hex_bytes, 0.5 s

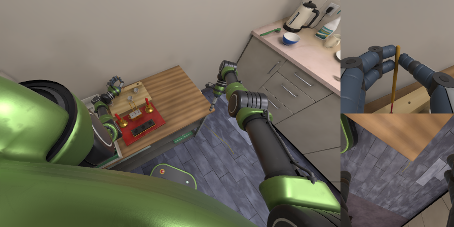R 297 742 495, 0 100 0, 35 0 94, 126, tips 0 -75 146, 12 74 147, -12 74 147. L -389 730 681, 4 3 100, 100 2 -4, 2, tips 0 9 145, 12 -10 147, -12 -9 147. Base. Camera 911, 0 88 47, 100 0 0

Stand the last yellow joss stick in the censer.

800800800800800800000800800800800800800800800800A1C8C15EE8007D97FDFFF800800800800800800800800800800800800
